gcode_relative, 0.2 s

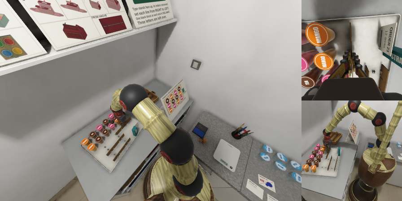R 567 271 869, 0 0 -100, -78 -63 0, 2. Base. Camera 53 171 1747, 62 -21 -75, -32 -95 0

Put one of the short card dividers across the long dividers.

G91 G1 X-0.1 Y0.4 Z6.9 A0.0 B0.0 C0.0 S0.0
